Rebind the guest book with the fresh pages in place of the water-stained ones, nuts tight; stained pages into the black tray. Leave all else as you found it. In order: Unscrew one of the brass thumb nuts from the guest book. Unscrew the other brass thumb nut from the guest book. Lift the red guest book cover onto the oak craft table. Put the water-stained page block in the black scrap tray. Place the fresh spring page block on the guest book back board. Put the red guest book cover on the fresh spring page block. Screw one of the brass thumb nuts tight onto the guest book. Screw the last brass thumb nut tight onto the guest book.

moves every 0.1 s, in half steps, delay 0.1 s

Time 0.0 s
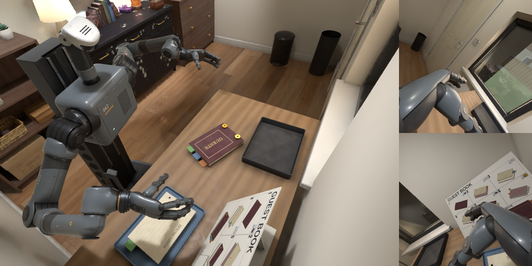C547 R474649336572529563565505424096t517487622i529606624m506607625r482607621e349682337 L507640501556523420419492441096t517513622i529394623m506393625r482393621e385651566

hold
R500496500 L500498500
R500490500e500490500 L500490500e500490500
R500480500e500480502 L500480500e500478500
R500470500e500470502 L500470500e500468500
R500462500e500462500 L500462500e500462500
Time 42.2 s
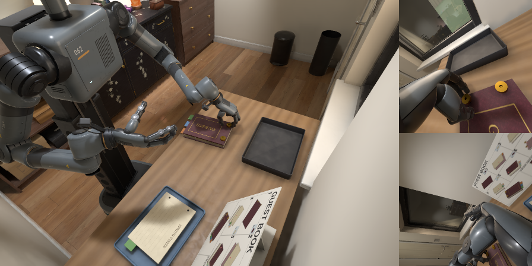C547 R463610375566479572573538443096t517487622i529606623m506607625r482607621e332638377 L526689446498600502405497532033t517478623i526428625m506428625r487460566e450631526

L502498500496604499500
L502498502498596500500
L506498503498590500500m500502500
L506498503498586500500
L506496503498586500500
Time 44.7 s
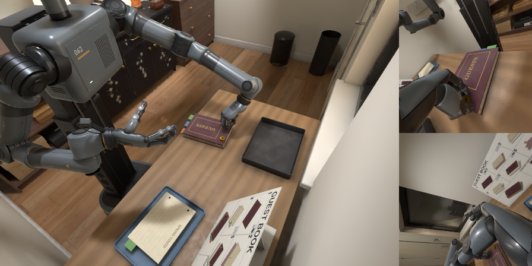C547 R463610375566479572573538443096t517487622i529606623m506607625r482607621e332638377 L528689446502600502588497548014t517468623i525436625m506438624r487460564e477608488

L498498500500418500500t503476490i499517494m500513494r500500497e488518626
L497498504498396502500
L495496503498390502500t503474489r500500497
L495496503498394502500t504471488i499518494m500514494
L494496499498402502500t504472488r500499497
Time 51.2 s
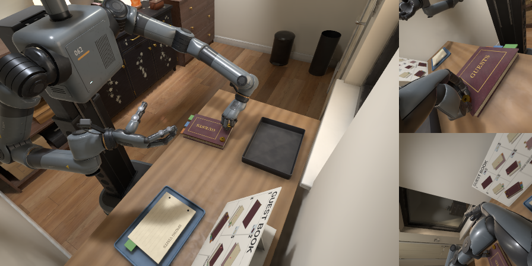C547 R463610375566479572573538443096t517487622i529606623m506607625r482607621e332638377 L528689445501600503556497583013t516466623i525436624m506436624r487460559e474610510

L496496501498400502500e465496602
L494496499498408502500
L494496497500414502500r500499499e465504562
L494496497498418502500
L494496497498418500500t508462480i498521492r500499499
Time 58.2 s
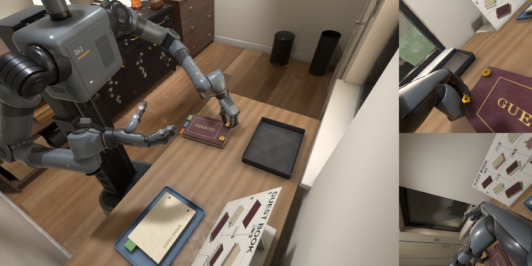C547 R463610375566479572573538443096t517487622i529606623m506607625r482607621e332638378 L526689446497600502425496566013t516467623i525436625m506438624r487458557e457621531

L501500496500396500500
L500500498502398500500t506469486i498518493m500515493r500499500
L498496498502432500500
L498492498t505470486
L500486500500494498500t505470487
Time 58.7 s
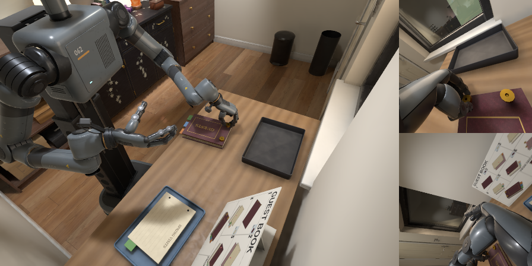C547 R463610375566479572573538443096t517487622i529606623m506607625r482607621e332638377 L526688445497600499400497495013t518467623i525436625m506439624r486457557e447637516

L500480502t504475490i499516495m500512495e507494505
L498472500500500500500i499516494
L500466500
L500476498t503475490
L500490500t503473489m500513494
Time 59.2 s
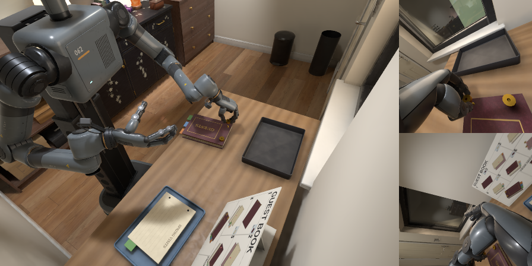C547 R463610375566479572573538443096t517487622i529606623m506607625r482607621e332638377 L526681445498600499400498494014t518468623i525436625m506439624r486457557e449636517

Lt503471488i499518494
Lt504470487m500514493
hold
Lt504472489i499517494m500513494
Lt503476491i499515495m500511495
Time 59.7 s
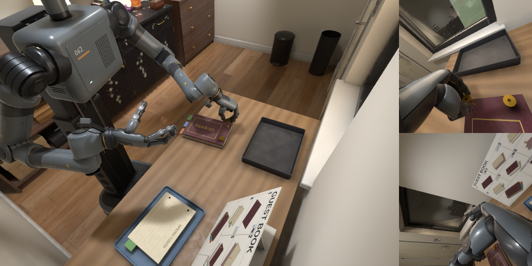C547 R463610375566479572573538443096t517487622i529606623m506607625r482607621e332638377 L526681445498600499400498494014t517468623i525436625m506439624r486457557e449636517

L500500502t503477491
hold
hold
hold
L532504513502480500500t504475491
L567510526502458502500
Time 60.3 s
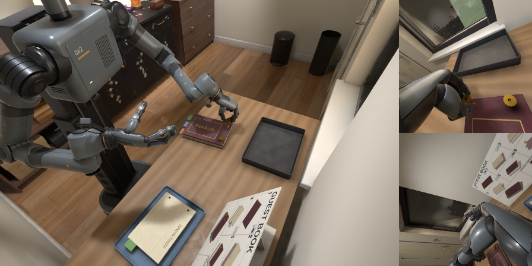C547 R463610375566479572573538443096t517487622i529606623m506607625r482607621e332638377 L526681445498600499400498494014t517468623i525436625m506438624r486457557e449636518

L584512532500450502500t504473489i499516494m500512494
L582514532500450500500t504470487i499518493m500514494
L569522528502456500500t504467485i498520492m500515493
L554534520502466500500t505466483m500516492
L531550513502480500500i498520492
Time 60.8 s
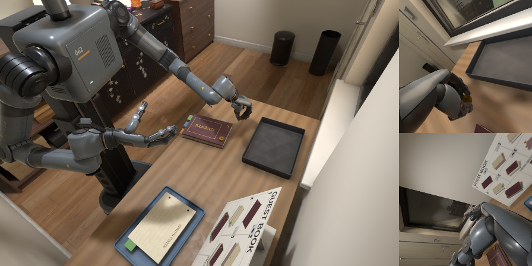C547 R463610375567479572573538443096t517487622i529606623m506607625r482607621e332638377 L545685453497600499411497455014t517468623i525436625m506439624r486457557e457634503

L512558504500492498500t506466484
L502550502
L500530502t504474489i499516494m500512494e501498496
L500512500t501491497i500505498m500504498e502496500
L498506500t500500499i500499500m500499500
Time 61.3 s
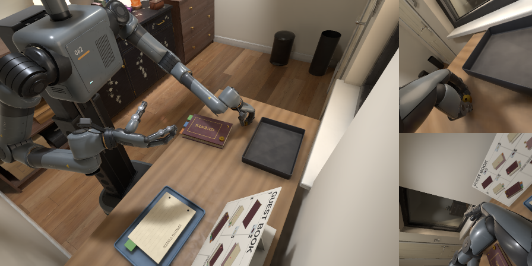C547 R463610375566479572573538443096t517487622i529606623m506607625r482607621e332638378 L549696454498600499415497447013t517468623i525436624m506439624r486457557e458633497

Lt500501500i500498500m500499500
Lt500501500i500498500m500498500
Lt500501500i500497500m500497500
Lt500504500i501493501m500493501r500501501
Lt501507500i501490501m500490501r500501505
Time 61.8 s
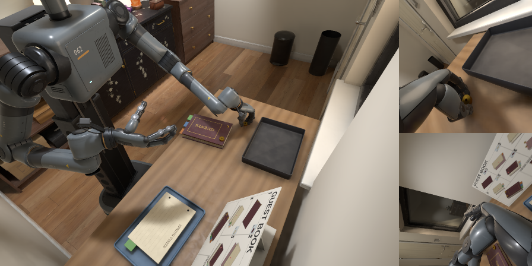C547 R463610375566479572573538443096t517487622i529606623m506607625r482607621e332638378 L549697454498600499415498447019t516471623i525435624m506437624r486457557e458633497

Lt501507500i501489501m500490501r500503507
Lt500504501i501490501m500491501r500502507
L502500502r500501505
L501470504t500499500i501494500r500500503
L499438504500502502500t500499500i500497500m500498500r500500502
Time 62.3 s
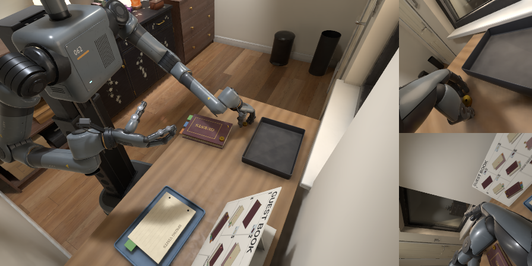C547 R463610375566479572573538443096t517487622i529606623m506607625r482607621e332638378 L549696454498600499415498447036t517479624i526425625m506426625r487460565e458633497

L496424497500508500500i500504500m500503500
L493432495498518500500i499506500m500504500
L489446490496538501500i499506500m500504500
L488458488493558503500e497490560
L486464486493568503500
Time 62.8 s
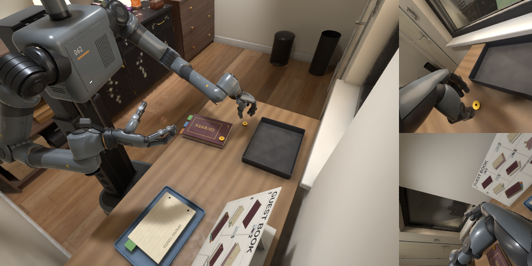C547 R463610375566479572573538443096t517487622i529606623m506607625r482607621e332638378 L548680453497600498408496460033t517478624i526427625m506428625r487460566e458632505

L482468485494570501500
L480472483492572501500
L480476483492570501500
L480480483492570499500
L478484483490570497500
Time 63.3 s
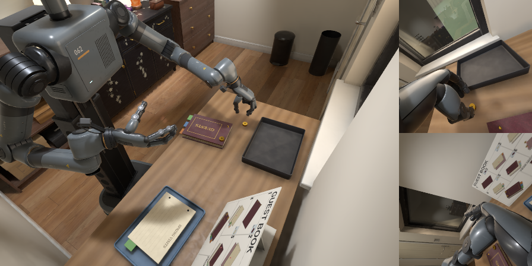C547 R463610375566479572573538443096t517487622i529606623m506607625r482607621e332638378 L543672449492600495403494523032t517478624i526428625m506429625r487460566e458628519

L478486483490570497500
L478488483491570495500
L476492482493570495500
L474498482493570495500
L477500480495570495500
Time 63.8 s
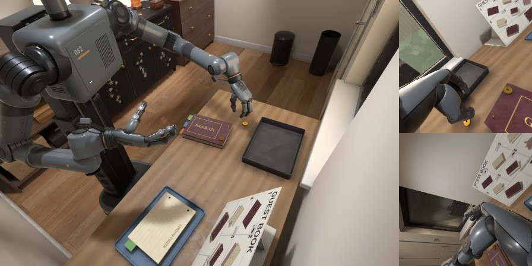C547 R463610375566479572573538443096t517487622i529606623m506607625r482607621e332638378 L537669444492600494437500578032t517478624i526428625m506429625r487460566e461621526

L475504480497570495500
L475508478497570493500
L473510476497570493500
L473514474497570493500
L473516474497570493500
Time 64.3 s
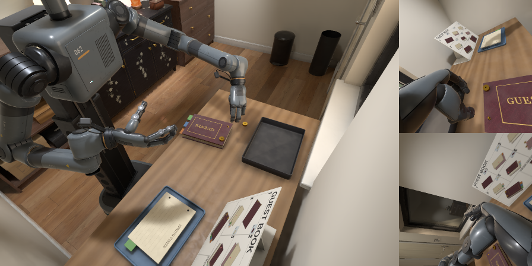C547 R463610375567479572573538443096t517487622i529606623m506607625r482607621e332638378 L530670439494600496498504600032t517478624i526428625m506429625r487460566e467617520

L472522472501568492500
L472524470503568492500
L472526470503570492500
L472528470503570490500
L470532469503570490500
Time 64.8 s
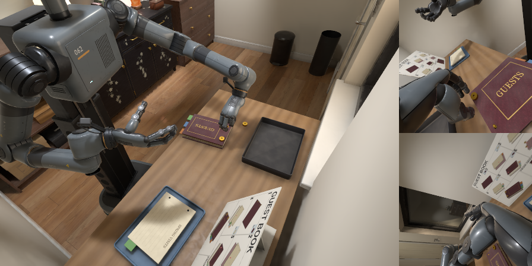C547 R463610375567479572573538443096t517487622i529606623m506607625r482607621e332638378 L523676431497600499559503581032t517478624i526429625m506429625r487460566e473615502

L472530472503564490500
L483518481503540494500
L495506493502514498500
L500500502
L500498502500500500500
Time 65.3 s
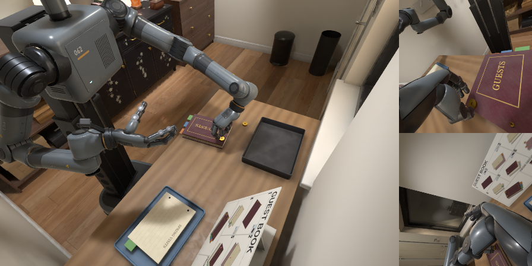C547 R463610375567479572573538443096t517487622i529606623m506607625r482607621e332638378 L518682425502600501588497548032t517478624i526429625m506429625r487460566e475612487

L502502502
L502520498
L504538499
L504538499
L502524498
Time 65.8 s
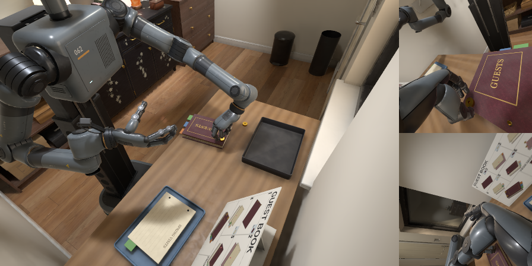C547 R463610375566479572573538443096t517487622i529606623m506607625r482607621e332638378 L518686426502600501588498548032t517478624i526429625m506429625r487460566e474613484

L500512500
hold
hold
Lt500497500i500503500m500503500
Lt500492500i499509500m500509500
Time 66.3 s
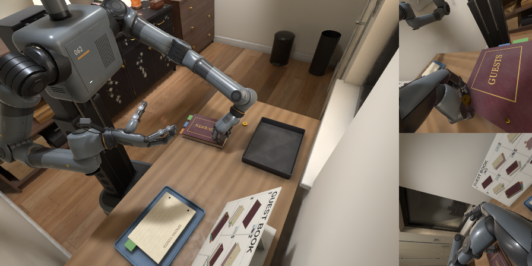C547 R463610375566479572573538443096t517487622i529606623m506607625r482607621e332638378 L518689426502600501588498548032t517478624i526429625m506429625r487460566e473613482

Lt500488500i499513500m500513500
Lt500496499i500502499m500502499
Lt502486495i500505497m500506496r500500498
Lt504471486i499511494m500512492r500500497
Lt505462480i499519492m500519490
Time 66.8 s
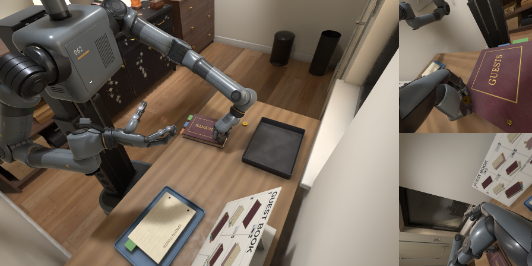C547 R463610375566479572573538443096t517487622i529606623m506607625r482607621e332638378 L518689426502600501588497548016t517468623i525436624m506435624r487460566e473613482

L500498498500498500500t504468484i499516494m500517492r500500497
Lt503473488i499515495m500517493r500500497
Lt502476490i499513496m500515494
Lr500500497
L500498498500502500500t503474488i499514495m500516493
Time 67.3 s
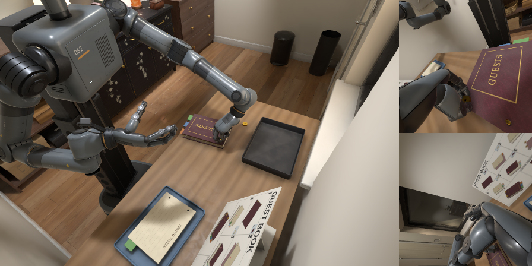C547 R463610375566479572573538443096t517487622i529606623m506607625r482607621e332638378 L518689426502600501587498549014t517467622i525437623m506435624r487460561e473613482

Lt502476490i499513496m500515494r500499497
hold
L500498500500496500500r500499498
L498498500500480500500r500499498
L498498500500462500500e498518558
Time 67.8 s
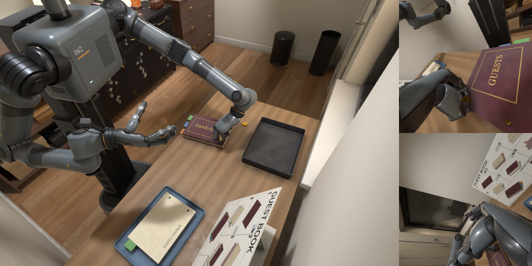C547 R463610375566479572573538443096t517487622i529606623m506607625r482607621e332638378 L518689426502600501586498550014t517467622i525437624m506435624r487459558e473613482

L500498502500454500500t503475490r500499499
L500496502500452500500
L498496502500446502500t504471487i499514495m500518492r500499500
L498496500500440502500m500517492
L498496500498438500500t505472488i499513496m500516493
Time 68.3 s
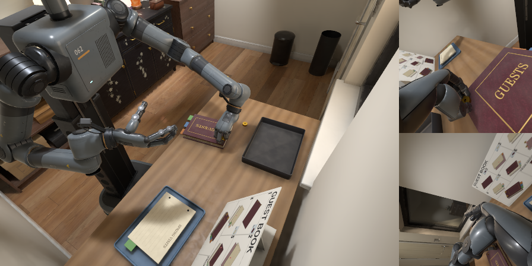C547 R463610375566479572573538443096t517487622i529606623m506607625r482607621e332638378 L518690426501600503555497583014t516467622i525438624m506435624r486457556e471619497

L498496502498434500500t506469485i499515494m500518491
L498496502500422502500t506465482i499517493m500520490
L496498499500410502500t507463481i499518493m500521490
L496498499500406502500
L496496499500404502500
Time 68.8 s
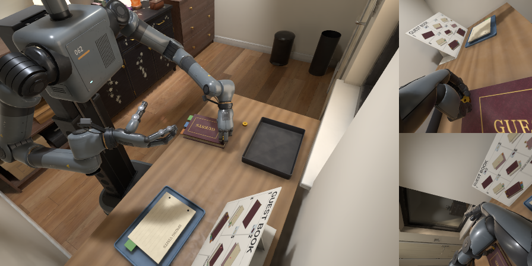C547 R463610375566479572573538443096t517487622i529606623m506607625r482607621e332638378 L518690426499600503479497598013t516467622i525438624m506435624r486457556e459628515

L498496498500402500500
L498496498500402500500
L498498498500404500500
L500498498502402500500
L500500498502402502500
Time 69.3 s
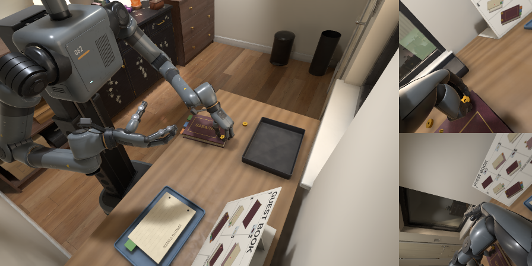C547 R463610375566479572573538443096t517487622i529606623m506607625r482607621e332638378 L517689425497600500410497544013t516467622i525439624m506435624r486457556e442643507

L498500500502402502500e473522419
L496500497504402503500e513498435
L496500497504402503500e550478449
L500500498504404503500e564464447
L502500500503402505500e547466428
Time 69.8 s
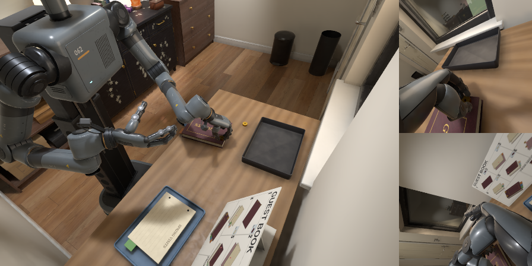C547 R463610375567479572573538443096t517487622i529606623m506607625r482607621e332638378 L517690425498600498406497465013t516467622i525438624m506435624r486457556e443643494

L500500500501402504500
L498500500504410503500
L496500499504442503500
hold
Lt507465482i499516493m500520491
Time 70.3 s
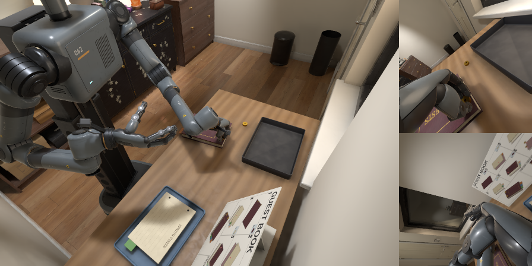C547 R463610375567479572573538443096t517487622i529606623m506607625r482607621e332638378 L517689425499600498451498413013t516467622i525439624m506435624r486457556e449636474

Lt506469485i499514494m500517492
Lt504479492i499509497m500512496
Lt500492498i500503499m500504499
Lt499500500i500500501m500499500
L500498500t499501500i500499500m500499500
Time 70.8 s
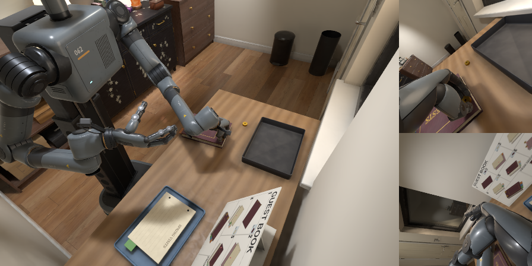C547 R463610375566479572573538443096t517487622i529606623m506607625r482607621e332638378 L517689425499600498451498413016t517469623i525437624m506435624r486457556e449636474

L500496500500508500500t499501500i500499500m500498500
L498494500498548500500t499501499i500498499m500498499e502514553
L498494500498588498500t500507500i500495500m500494500r500501502
L495496503498606498500t500508500i501492500m500493500r500501505
L495498503500610498500i501494501m500495501r500503507e509504619
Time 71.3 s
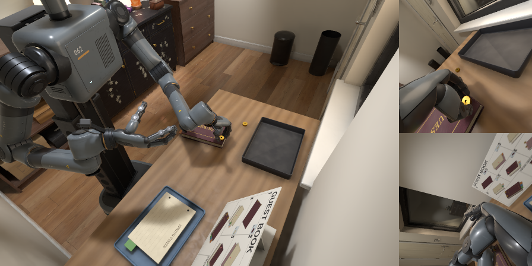C547 R463610375566479572573538443096t517487622i529606623m506607625r482607621e332638378 L517688424498600499419498441024t516473623i525433624m506430624r487458557e449639484

L498498502500612498500i500497500m500499500r500502507
L498500500498612498500t500501501m500502500r500501505
L498498500496610499500r500500503e526458597
L498498502498610500500r500500502
L499496504498610498500t501500500
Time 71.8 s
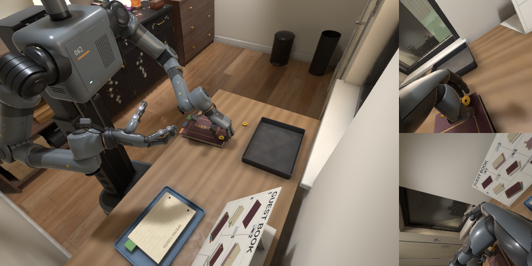C547 R463610375566479572573538443096t517487622i529606623m506607625r482607621e332638378 L516688425497600502408497539032t516478624i526429624m506428624r487460566e453635512

L502500502496610497500
L504498501496600499500
L506498503498590500500
L506498503498584500500
L506498501498582500500
